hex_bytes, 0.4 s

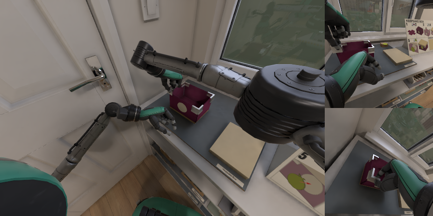R 24 310 419, 7 100 4, 85 -8 52, 0, tips 16 38 124, 18 54 125, 6 45 63, -10 43 56, -22 41 51. L 11 365 233, 58 71 -40, -75 26 -61, 5, tips 15 -32 125, 15 -61 125, 6 -44 74, -10 -40 66, -22 -39 60. Base. Camera 457, -4 72 69, 100 6 0

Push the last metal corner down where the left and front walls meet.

7E681683D81881E721FFF800800800800800800800800800800800800800800800800800800800800800F26800800800800800800800800800800800800800800800800800800
